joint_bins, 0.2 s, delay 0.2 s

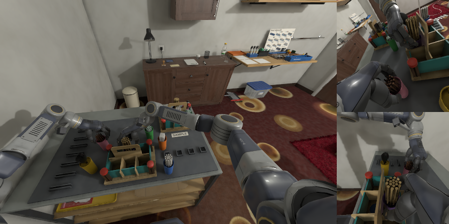R joints 7 72 -84 59 113 -61 -20, 463 129 120, -48 17 -86, 35 94 -1, 58, tips 15 10 124, 24 83 126, 6 83 125, -10 40 66, -22 39 59. L joints 47 73 -79 48 108 -83 -69, 558 287 97, -17 -6 -98, -35 94 0, 42, tips 15 -18 125, 24 -74 125, 6 -74 125, -9 -40 61, -21 -40 55. Torso joints 599. Base. Camera 117 -12 647, 73 -12 -67, -16 -99 0

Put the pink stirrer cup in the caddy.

132 146 130 138 136 123 143 156 128 128 128 128 128 128 128 128 128 128 128 128 128 128 128 123 136 131 130 131 120 132 71 128 128 128 128 128 128 128 128 128 128 128 127 128 128 127 128 128 128 128
